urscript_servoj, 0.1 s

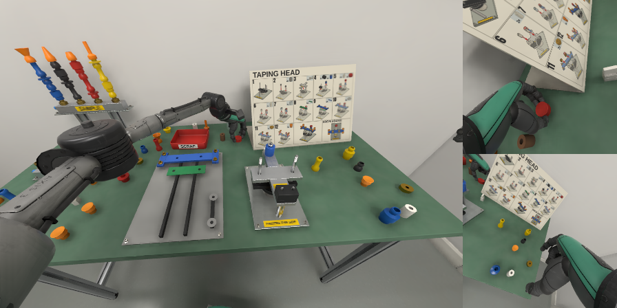R joints 86 92 -50 115 93 -77 14, 458 -379 217, -1 0 -100, 98 18 -1, 53, tips 15 0 124, 15 93 125, 6 44 74, -10 40 66, -22 39 60. L joints 93 23 -86 51 86 -50 -4, 723 122 11, -1 0 -100, -86 50 1, 27, tips 15 -27 124, 24 -70 125, 6 -68 125, -10 -40 62, -21 -39 56. Torso joints 203. Base. Head 12 31. Camera 164 18 405, 74 18 -65, 20 -98 -4
servoj([1.4994, 1.6071, -0.8747, 2.0069, 1.6145, -1.3522, 0.2526]) # right
rq_move(113) # right
set_thumb([0.015, 0.000, 0.124]) # right
set_index([0.015, 0.093, 0.125]) # right
set_middle([0.006, 0.044, 0.074]) # right
set_ring([-0.010, 0.040, 0.066]) # right
set_little([-0.022, 0.039, 0.060]) # right
servoj([1.6150, 0.4076, -1.4934, 0.8831, 1.5053, -0.8800, -0.0678]) # left
rq_move(183) # left
set_thumb([0.015, -0.027, 0.124]) # left
set_index([0.024, -0.070, 0.125]) # left
set_middle([0.006, -0.068, 0.125]) # left
set_ring([-0.010, -0.040, 0.062]) # left
set_little([-0.021, -0.039, 0.056]) # left
set_torso([0.203])
set_base([0.000, 0.000, 0.0000])
set_head([0.2078, 0.5399])

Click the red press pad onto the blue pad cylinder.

servoj([1.4996, 1.6054, -0.8744, 2.0061, 1.6136, -1.3533, 0.2530]) # right
set_little([-0.021, 0.039, 0.059]) # right
servoj([1.6155, 0.4067, -1.4940, 0.8826, 1.5047, -0.8827, -0.0672]) # left
rq_move(223) # left
set_thumb([0.016, -0.037, 0.122]) # left
set_index([0.023, -0.064, 0.124]) # left
set_middle([0.006, -0.064, 0.124]) # left
set_ring([-0.010, -0.040, 0.060]) # left
set_little([-0.020, -0.039, 0.055]) # left
set_base([0.000, 0.000, 0.0001])
